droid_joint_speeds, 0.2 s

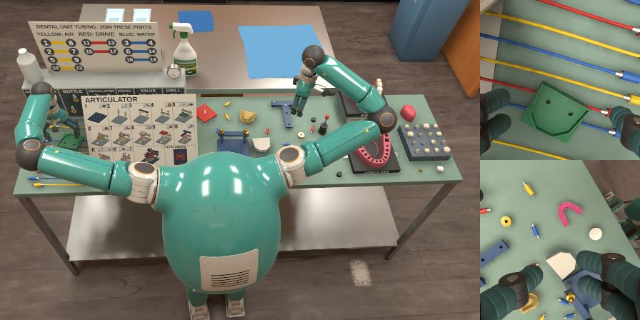R joints 94 103 -39 123 -53 111 91, 292 -328 309, -1 0 -100, -80 60 1, 27, tips 0 -23 145, 12 21 146, -12 22 146. L joints 80 100 -73 84 -75 82 100, 432 552 112, 0 -1 -100, -12 99 -1, 82, tips 0 50 146, 12 -48 147, -12 -49 147. Torso joints 462. Base. Camera -677 119 1387, 57 -15 -81, -17 -98 6

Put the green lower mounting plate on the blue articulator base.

[0.00, 0.00, 0.00, 0.00, 0.00, 0.00, 0.00, 0.78, 0.000, 0.000, 0.000, 0.000, 0.000, 0.000, 0.000, 0.000, 0.000, -0.02, -0.27, -0.02, -0.29, -0.08, -0.01, 1.19, 0.35, 0.000, 0.000, 0.000, 0.000, 0.000, 0.000, 0.000, 0.000, 0.000, 0.000, 0.000, 0.000, 0.00]
